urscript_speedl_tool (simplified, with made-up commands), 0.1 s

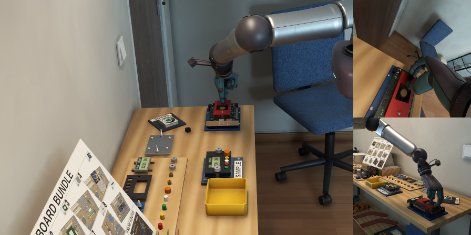R 96 872 1890, -1 100 -1, 19 1 98, 23, tips 14 28 124, 23 69 125, 5 65 124, -10 42 57, -22 41 52. Base. Camera 1756, -4 44 90, 100 8 0

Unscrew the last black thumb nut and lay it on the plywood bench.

speedl(in_tool([0.007, 0.002, 0.000, -0.05, 0.04, 2.09]), a=5)
rq_move(176)
set_thumb([0.000, 0.000, 0.000])
set_index([0.011, 0.003, -0.009])
set_middle([0.002, -0.011, -0.005])
set_ring([-0.009, 0.006, 0.023])
set_little([-0.009, 0.015, 0.010])
set_base([0.000, 0.000, 0.00])
